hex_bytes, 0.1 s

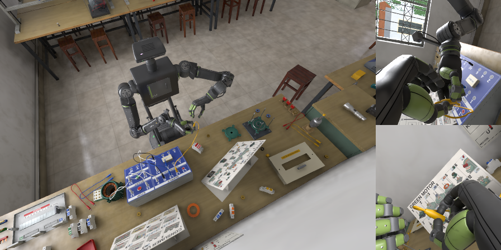R 11 941 548, 98 6 18, 18 0 -98, 0, tips 17 36 106, 19 56 107, 6 45 63, -10 43 56, -22 42 50. L 14 893 598, -19 77 -61, 98 22 -4, 25, tips 15 -27 124, 21 -67 125, 4 -67 125, -13 -68 122, -27 -69 109. Base. Camera 2018, -4 86 51, 100 4 0

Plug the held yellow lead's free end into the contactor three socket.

800800800800800800FF38008008008008008008008008008008008008008008007F380083A7EA7C980EBD5800800800800800800800800800800800800800800800800800800
